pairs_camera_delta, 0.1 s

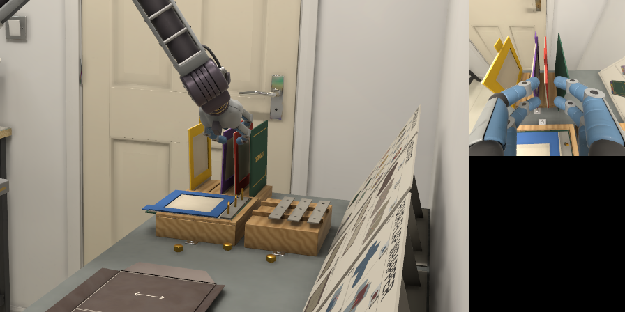R -5 -55 1662, 22 37 90, 96 5 -26, 21, tips 18 -19 147, 18 19 146, -18 19 146, -18 -19 147. Camera 1304, 4 -98 -21

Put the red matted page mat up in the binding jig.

position x=+4 y=+6 z=+14 grip=-8 thumb thumb_x=+0 thumb_y=+5 thumb_z=-1 index index_x=+0 index_y=-7 index_z=-2 middle middle_x=+0 middle_y=-7 middle_z=-2 ring ring_x=+0 ring_y=+8 ring_z=-2
